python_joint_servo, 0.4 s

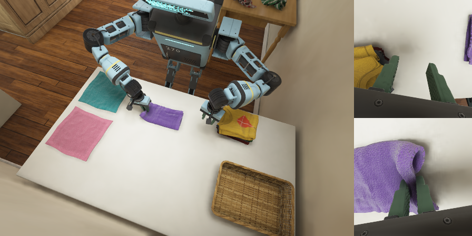R joints 125 32 -116 103 98 -54 67, 487 -97 26, -1 24 -97, 0 -97 -24, 12. L joints 113 55 -78 107 90 -98 35, 492 283 146, 0 -1 -100, -31 -95 1, 45. Torso joints 393. Base. Camera 962 215 969, -45 -10 -88, -31 95 5
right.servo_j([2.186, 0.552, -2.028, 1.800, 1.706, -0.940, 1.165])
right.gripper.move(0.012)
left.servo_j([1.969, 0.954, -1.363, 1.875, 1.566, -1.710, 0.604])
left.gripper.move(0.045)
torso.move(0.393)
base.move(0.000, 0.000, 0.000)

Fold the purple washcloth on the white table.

right.servo_j([2.279, 0.448, -2.038, 1.784, 1.746, -1.060, 1.243])
right.gripper.move(0.006)
left.servo_j([1.971, 0.954, -1.362, 1.876, 1.567, -1.711, 0.605])
torso.move(0.392)
base.move(0.000, 0.000, -0.001)
